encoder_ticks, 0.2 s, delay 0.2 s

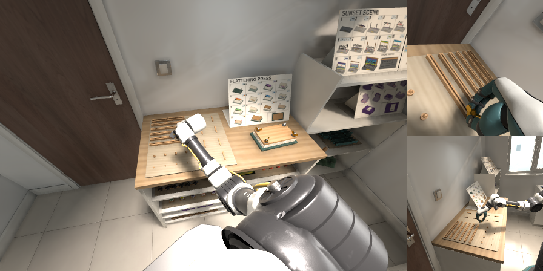R joints 21 15 85 9 -64 5, 572 -347 82, 9 -4 -100, 99 -10 10, 7, tips 15 36 124, 23 57 125, 6 58 125, -10 43 56, -22 42 51. Torso joints 424. Base. Head -40 46. Camera 55 -56 707, 53 -44 -72, -64 -77 0
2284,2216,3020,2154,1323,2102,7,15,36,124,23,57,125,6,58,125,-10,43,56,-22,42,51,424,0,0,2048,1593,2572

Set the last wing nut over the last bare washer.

2132,2391,3112,2142,1405,2367,0,15,55,117,22,47,121,6,47,120,-10,44,56,-21,41,51,424,0,0,2048,1593,2572
